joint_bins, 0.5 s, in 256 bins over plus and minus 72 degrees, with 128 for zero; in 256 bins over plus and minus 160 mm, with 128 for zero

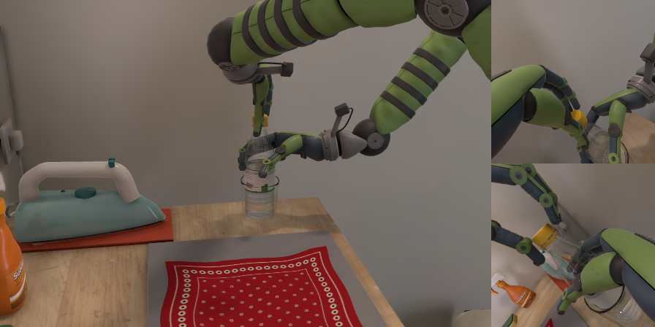R joints -15 55 2 99 -23 -43 72, 744 135 134, 24 94 -26, 97 -24 1, 48, tips 15 9 147, 23 72 143, 6 71 145. L joints 3 39 7 76 38 47 -90, 755 107 221, 13 -31 -94, -38 86 -34, 46, tips 15 -11 146, 23 -71 144, 7 -71 143. Torso joints 492. Camera 187 957 543, 53 -76 -38, -81 -58 1

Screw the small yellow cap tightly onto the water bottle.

128 128 128 128 128 128 128 72 128 128 128 128 128 128 128 128 128 128 128 128 127 128 129 129 99 128 128 128 128 128 128 128 128 128 128
